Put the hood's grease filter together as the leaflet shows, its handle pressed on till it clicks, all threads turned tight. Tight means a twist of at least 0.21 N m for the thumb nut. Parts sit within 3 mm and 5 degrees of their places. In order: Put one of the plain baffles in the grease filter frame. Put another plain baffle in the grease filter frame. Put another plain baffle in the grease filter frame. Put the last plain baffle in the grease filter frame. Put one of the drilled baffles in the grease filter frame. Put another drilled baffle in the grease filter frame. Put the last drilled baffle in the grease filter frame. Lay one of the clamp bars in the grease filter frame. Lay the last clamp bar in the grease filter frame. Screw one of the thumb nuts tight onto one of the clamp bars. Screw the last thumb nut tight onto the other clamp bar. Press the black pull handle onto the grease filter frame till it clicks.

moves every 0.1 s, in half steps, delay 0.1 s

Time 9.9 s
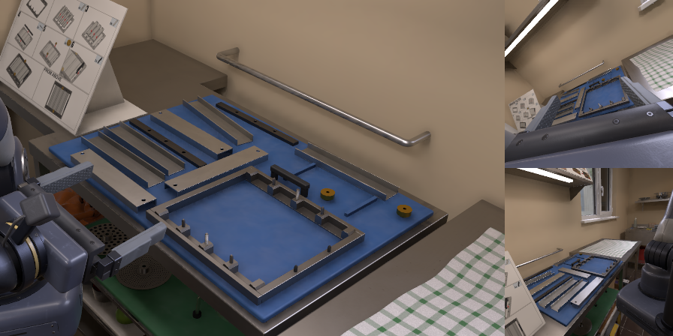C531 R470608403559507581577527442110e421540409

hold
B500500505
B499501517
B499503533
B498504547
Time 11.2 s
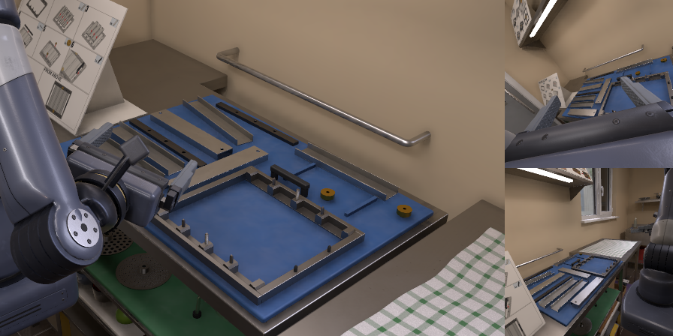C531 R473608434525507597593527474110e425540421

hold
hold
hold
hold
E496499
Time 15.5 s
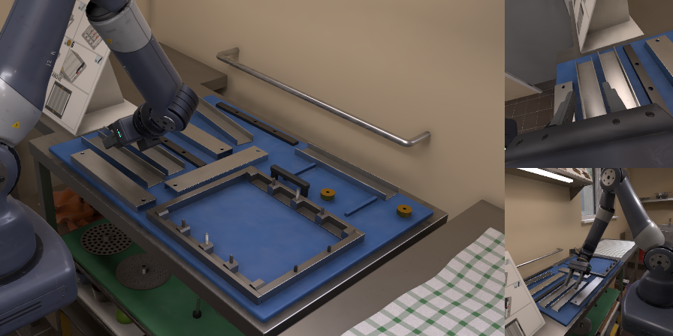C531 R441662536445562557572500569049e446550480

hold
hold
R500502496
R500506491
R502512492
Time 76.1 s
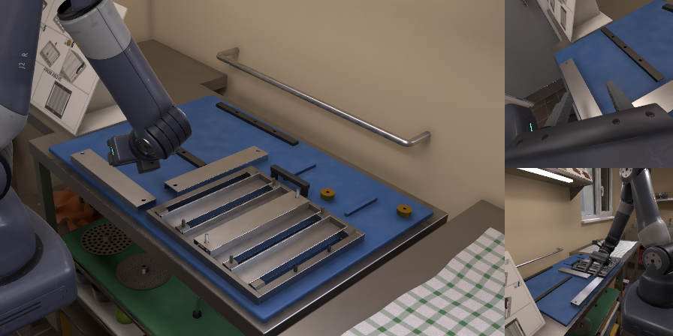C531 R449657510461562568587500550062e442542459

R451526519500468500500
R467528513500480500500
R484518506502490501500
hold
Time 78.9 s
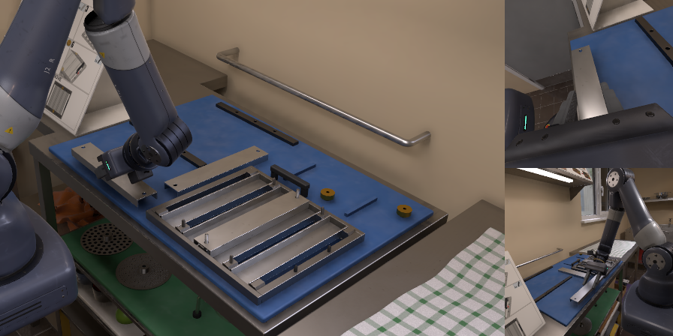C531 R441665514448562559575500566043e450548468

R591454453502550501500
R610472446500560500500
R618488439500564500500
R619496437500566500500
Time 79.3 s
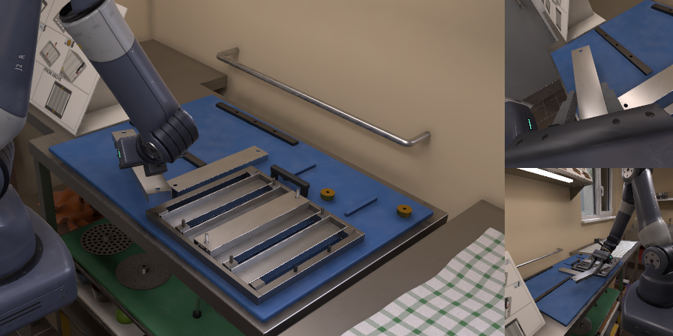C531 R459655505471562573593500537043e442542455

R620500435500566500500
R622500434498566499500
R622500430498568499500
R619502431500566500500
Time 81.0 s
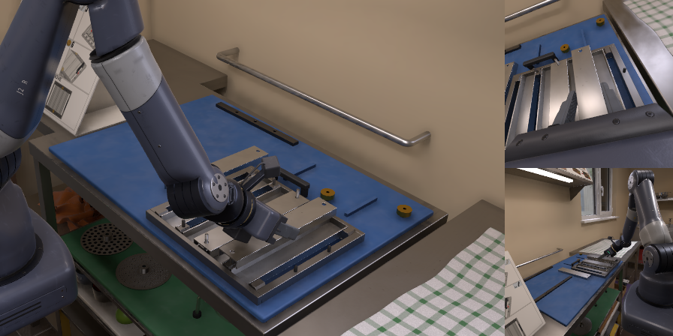C531 R522663468558562553568500426043e456549441

R499508502
R500508500
R498508499
R498508499
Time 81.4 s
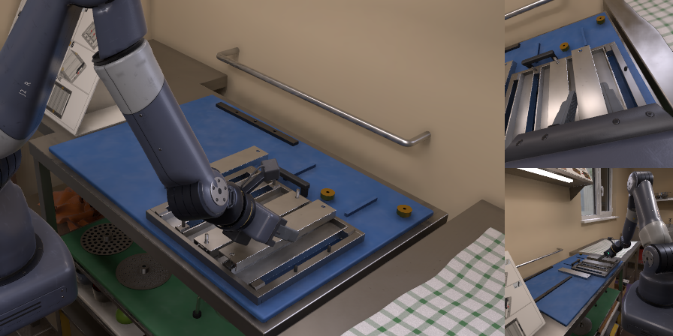C531 R522665469558562553568500426043e457550441

R499510502
R500508500
R500508500
R500508500
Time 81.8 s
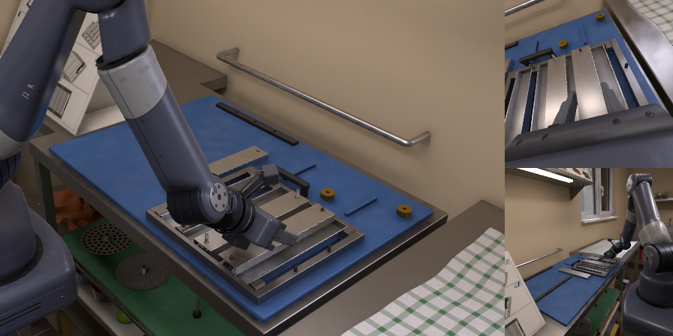C531 R522667469558562553568500426043e459551441

hold
R500502500500500500510
R499502502500500500509
hold
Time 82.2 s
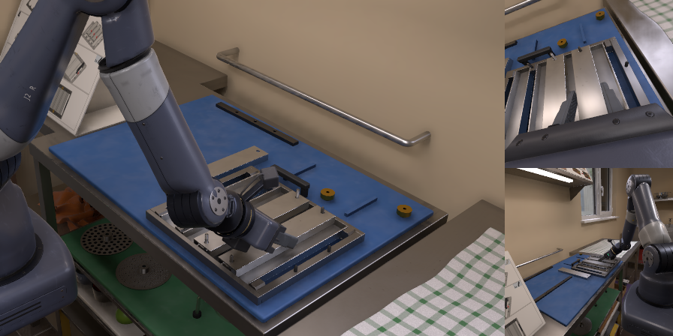C531 R522668469558562553568500426046e460552441

R498498499
hold
hold
hold
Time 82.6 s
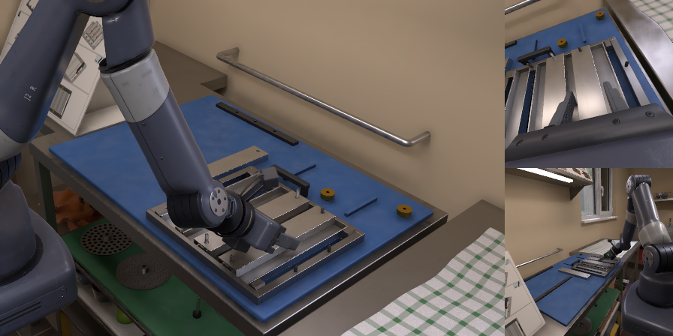C531 R522668469558562553568500426052e460552441

R499482502
R499464502
R498454499
R498452499
R500456500
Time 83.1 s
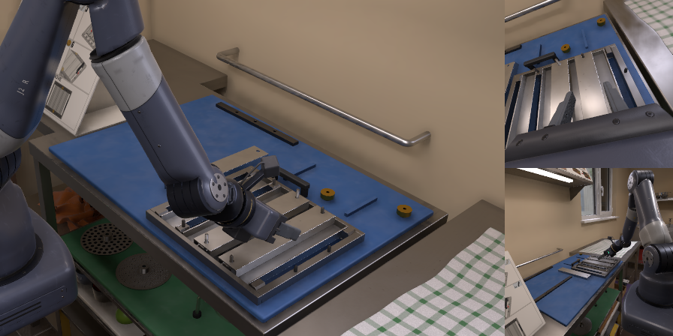C531 R522662469558562553568500426052e455548441

R500466500
R500480500
hold
hold
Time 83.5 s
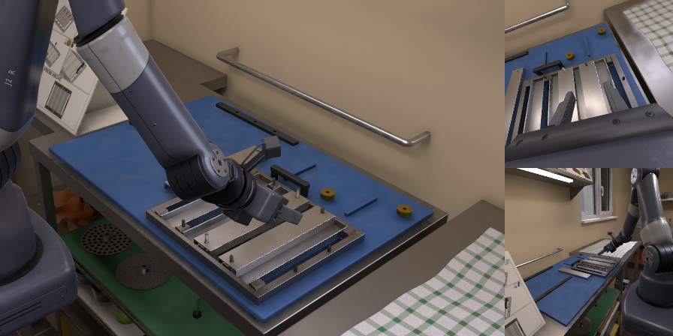C531 R522655469558562553568500426052e448544442

hold
R498476499
R498450499
R498434499
R500432500
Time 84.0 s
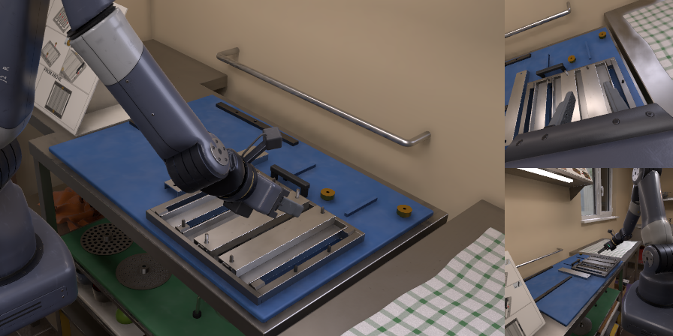C531 R522650469558562553568500426052e443542443

R500440500
R500452500
R500474500
hold
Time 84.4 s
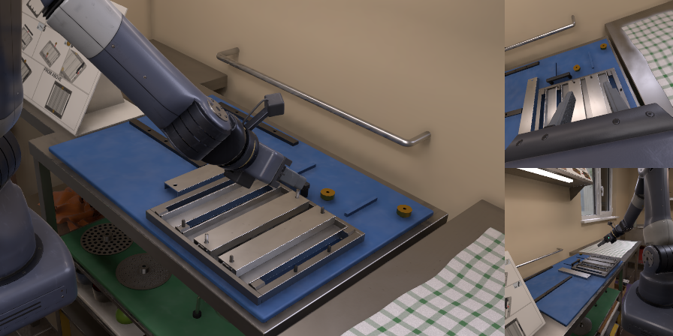C531 R522636469558562553567500426052e431538445

hold
hold
B500497500
B500487500
B500473500
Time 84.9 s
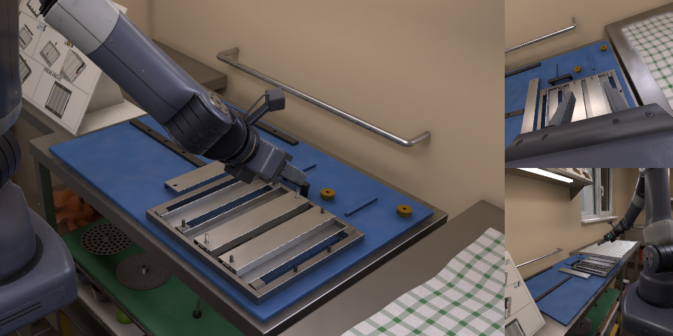C531 R522636469558562553568500426052e432538444

B500460500
B500450500
B500444500
B500440500
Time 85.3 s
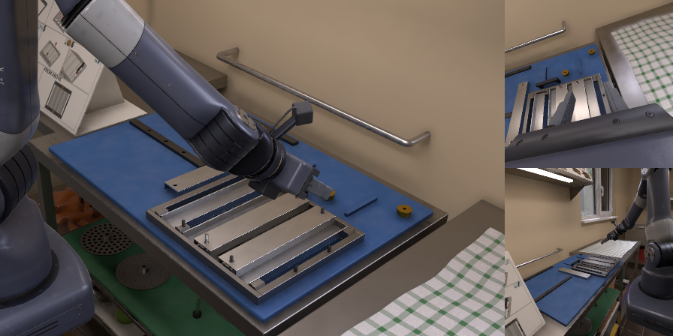C531 R533636457558562553567500426052e443538432

B500439500
B500442500
B500449500
B500459500
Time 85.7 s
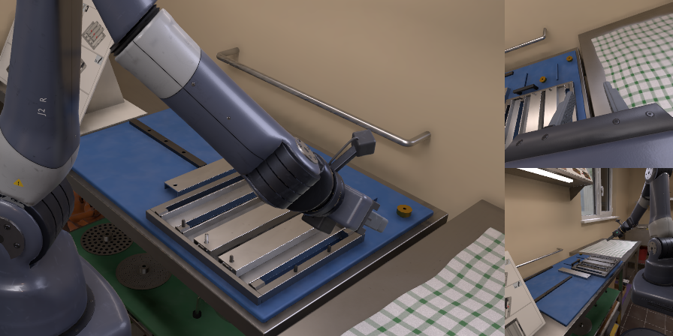C531 R551636437558562553568500426052e460538413

B500470500
B500484500
hold
R496498505
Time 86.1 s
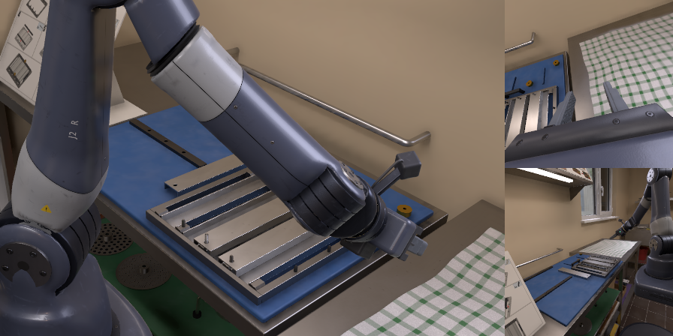C531 R560636427558562553568501426052e469538403

hold
hold
R488504516496498503496
R473508538496496505500
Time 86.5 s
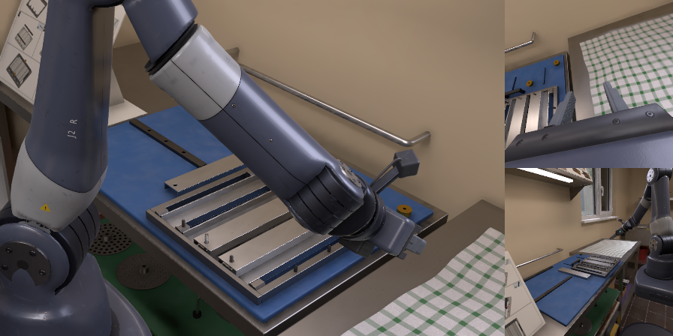C531 R559636428558562553568500426052e469538404

R460512561495496506500
R450514576494498508500
R442516590492498507500
R436520598492496507500
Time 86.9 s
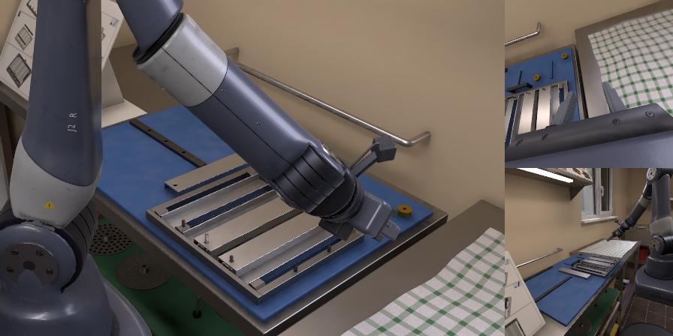C531 R551639440554567552569501428048e464536407

R431522602495494506500
R430520604495494506500
R430520604495494506500
R433520603496494505500
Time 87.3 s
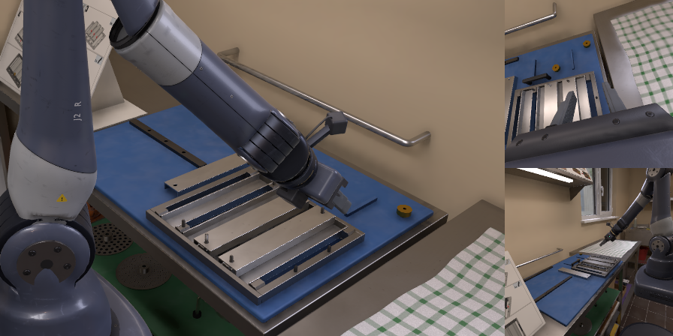C531 R537643462549572550571500430048e459535413

R433520603497496505500
R433520603498498504500
R434520606
R435520604
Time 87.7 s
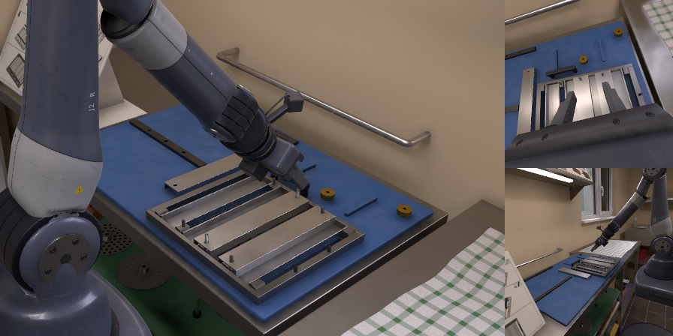C531 R522648484546575548573500432048e459536421

R435522604502502501500
R436522602503504499500
R441524596505506498500
R444526591506506496500
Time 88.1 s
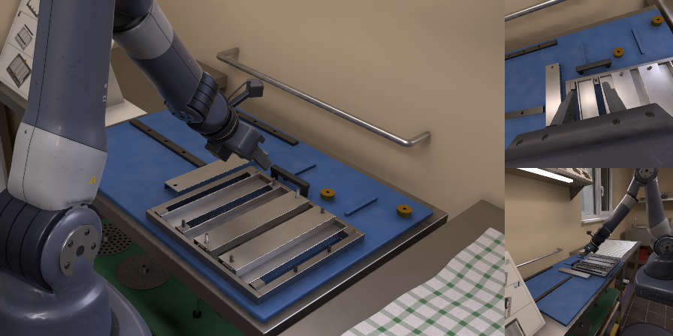C531 R508653506547575547572499430048e459540435

R453526575504506495500
R462526562504506497500
R472528544
R482526529503502499500
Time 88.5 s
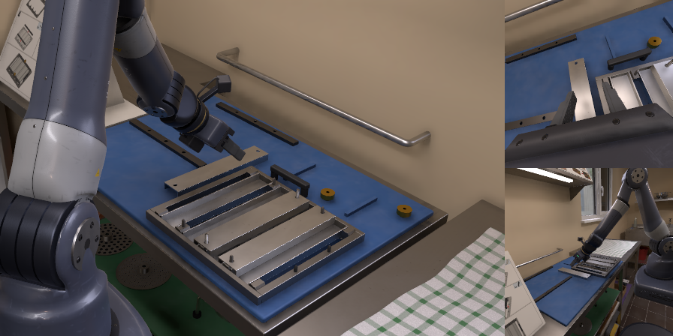C531 R498659523551572547568499427048e456546451

R493516514
R498504504503500499500
hold
R500498496
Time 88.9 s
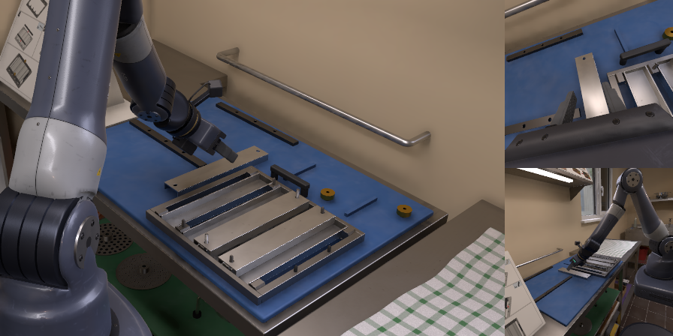C531 R495663528552571548567500426048e455549456

hold
hold
R502502496
R503506495
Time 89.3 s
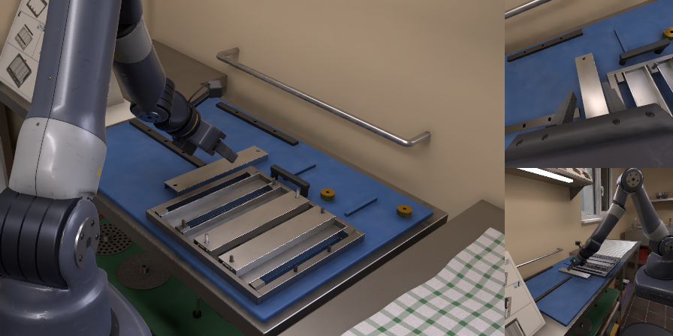C531 R495663528552570548567500426048e455549456

R502514496497500501500
R501518498
R501524498
R501526498
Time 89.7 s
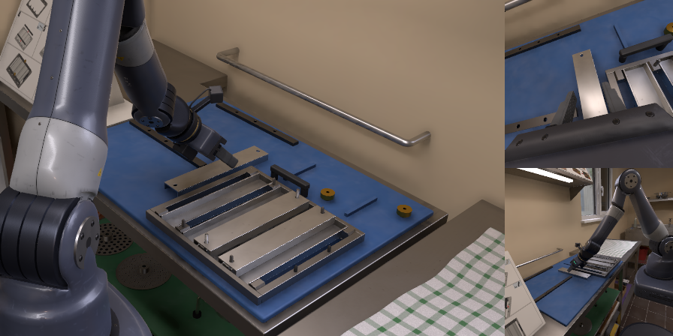C531 R496667527552571547567500426048e456551459

R501522498
R501514498
hold
hold
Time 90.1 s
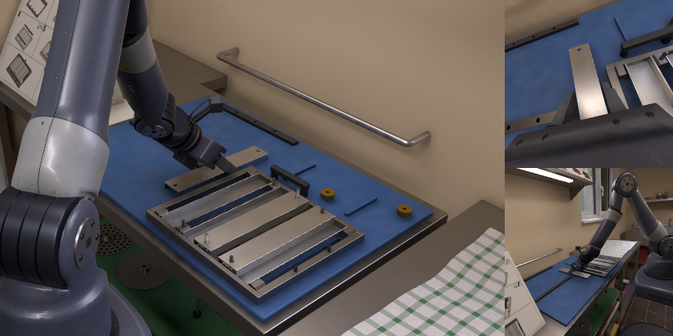C531 R496671527552571547567499426048e457554462

hold
R501498498502500501483
hold
hold
hold
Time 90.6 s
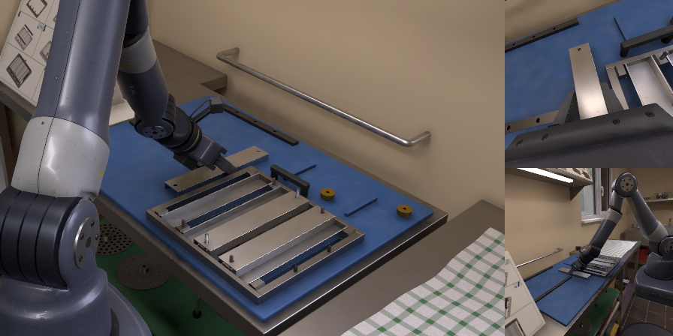C531 R496671527552571547567500426044e457554462

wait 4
R500498496
hold
hold
hold
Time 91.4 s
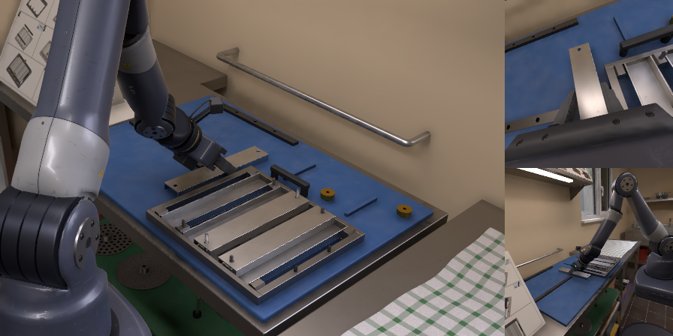C531 R496671527552571547567500426043e457553462

R501476498
R501452494
R504436478
R509434458
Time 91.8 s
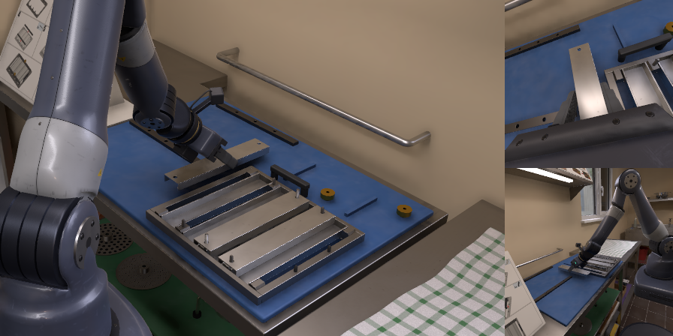C531 R496664526552571547567500426043e456551458

R515446427
R520466403
R521488399
R520504403
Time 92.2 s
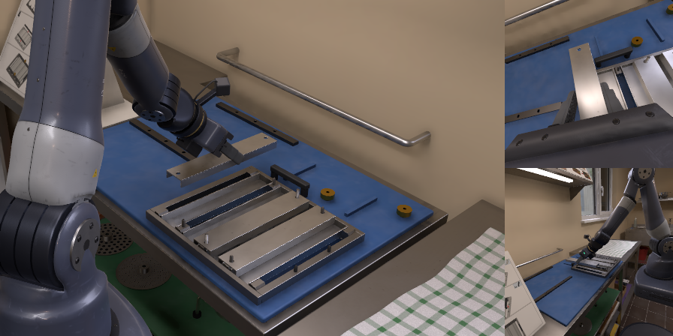C531 R499655510552571548568500426043e455542442

R516518419
R514528438
R510536460498500499500
R503536479
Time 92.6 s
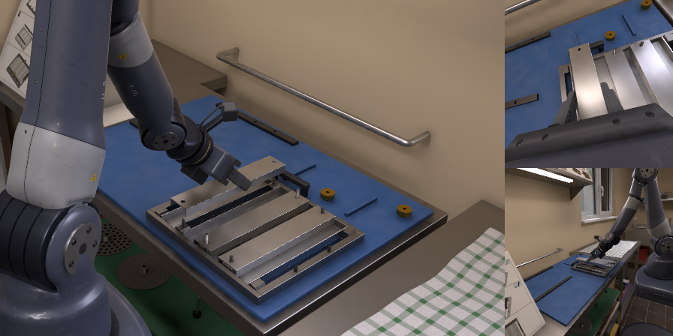C531 R502659494552571548567500426043e457540436

R500522491
hold
hold
hold
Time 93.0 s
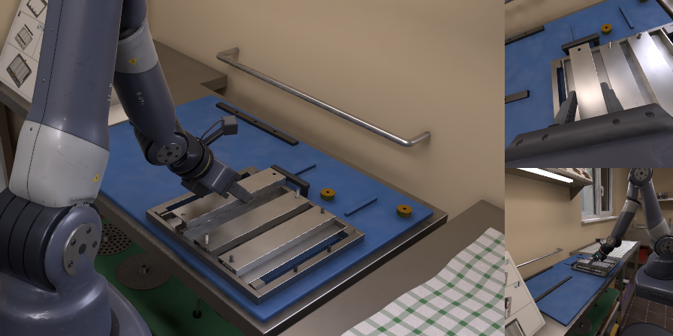C531 R503663493552571547568500426043e460542440

R502500496
R503504495
R500508496
R499508497
R501510498
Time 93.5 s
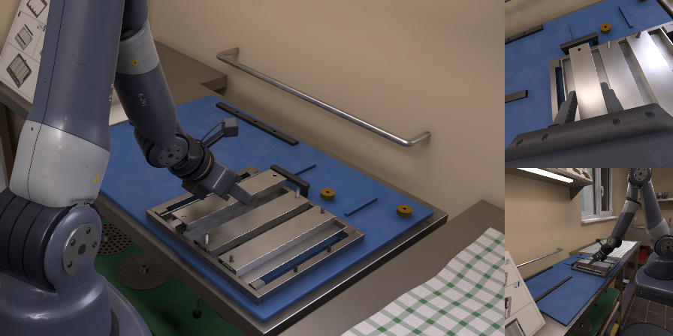C531 R503664492552571547568500426043e461542441

R501510498
R501510498
R501510498
R501510498
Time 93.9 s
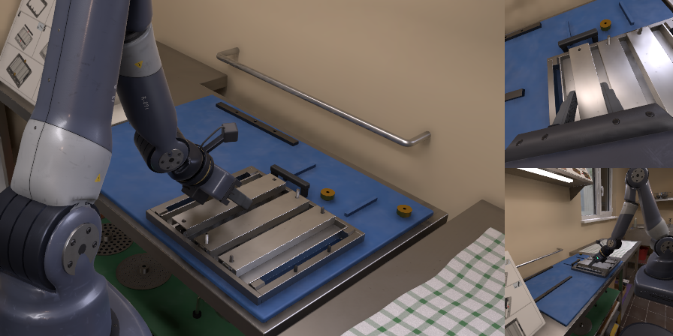C531 R503666492552571547568500426043e462544443

R501508498
hold
R499502497500500500510
R498500499500500500509
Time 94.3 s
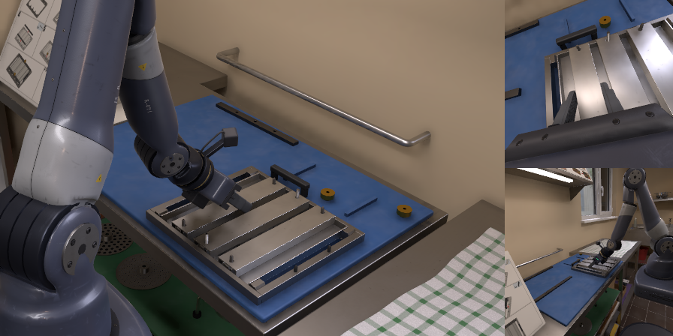C531 R503668492552571547567500426043e463545445

R500500500
hold
hold
hold
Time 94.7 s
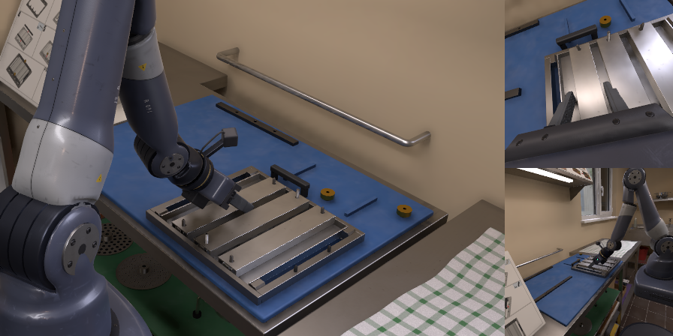C531 R503668492552571547567500426052e463545446

R499478497
R501456503499500502500
R504446529498490504500
R506450558498476504483
R509466575496466505500
